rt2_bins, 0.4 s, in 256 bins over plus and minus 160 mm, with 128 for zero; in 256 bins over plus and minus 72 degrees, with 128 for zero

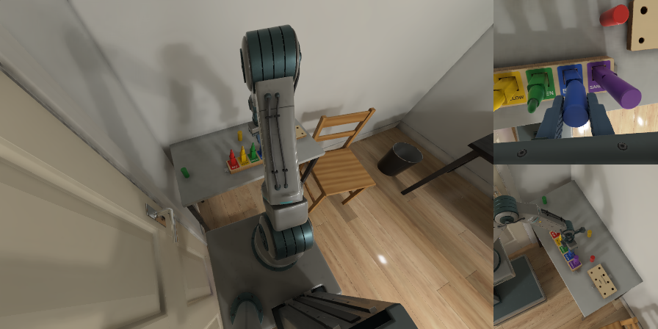R 521 -138 149, 1 -15 -99, 7 -99 15, 27. Base. Head -19 55. Camera -8 127 775, 54 -18 -82, -32 -95 0

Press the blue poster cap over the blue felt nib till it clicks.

0 129 126 127 128 128 128 255 128 128 128 128 128
